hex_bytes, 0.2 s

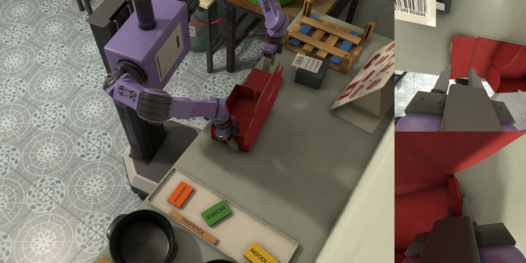R 72 1364 846, 35 92 -18, -46 0 -89, 14. L 229 1297 1198, -9 98 -18, -46 -20 -86, 44. Base. Camera 1387, -5 83 56, 100 6 0

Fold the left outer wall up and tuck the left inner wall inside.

8007FC801800800800E1E8016B38BD736803801CD6800800800
